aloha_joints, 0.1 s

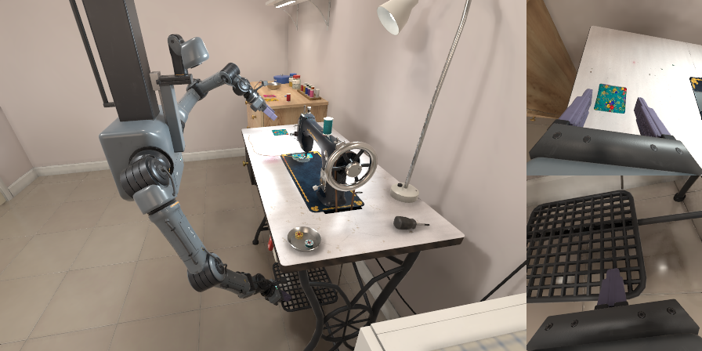R joints 24 25 -88 53 19 -23 -105, 483 -203 147, 68 7 -73, 9 -100 -1, 0. L joints 128 69 -96 121 -78 -8 -42, 532 332 859, 71 -4 -70, -6 -100 0, 75. Torso joints 33. Base. Camera 276 -932 1238, 13 86 -50, 98 -17 -3
[2.227, 1.209, -1.672, 2.108, -1.367, -0.138, -0.729, 0.80, 0.427, 0.428, -1.530, 0.928, 0.327, -0.395, -1.824, 0.00, 0.033, 0.000, 0.000, 0.000]

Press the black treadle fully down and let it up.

[2.228, 1.205, -1.671, 2.105, -1.367, -0.137, -0.728, 0.80, 0.430, 0.409, -1.528, 0.885, 0.310, -0.375, -1.816, 0.05, 0.032, 0.000, 0.000, 0.000]
